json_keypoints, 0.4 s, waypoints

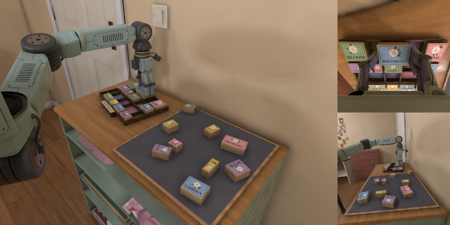R 830 110 57, 0 0 -100, -44 -90 0, 75. Base. Camera 107 -429 494, 73 42 -53, 50 -87 0
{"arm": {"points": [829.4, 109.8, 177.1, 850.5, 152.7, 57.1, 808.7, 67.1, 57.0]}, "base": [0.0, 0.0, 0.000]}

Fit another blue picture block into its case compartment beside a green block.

{"arm": {"points": [829.2, 109.7, 161.3, 848.3, 148.2, 41.4, 810.8, 71.4, 41.2]}, "base": [-0.1, 0.0, 0.000]}
